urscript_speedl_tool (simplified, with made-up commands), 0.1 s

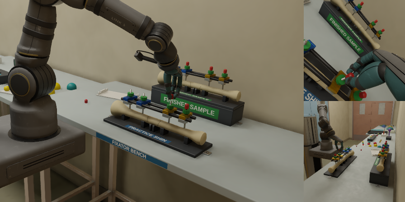R 82 271 912, 0 100 0, 62 0 78, 5, tips 12 31 104, 20 49 106, 6 49 105. Base. Camera 423, 2 31 95, 100 -7 0

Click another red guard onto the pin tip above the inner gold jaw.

speedl(in_tool([0.000, 0.000, 0.000, -0.16, 0.14, 0.00]), a=5)
rq_move(255)
set_thumb([0.000, 0.000, 0.000])
set_index([0.000, 0.000, 0.000])
set_middle([0.000, 0.000, 0.000])
set_base([0.000, 0.000, 0.00])
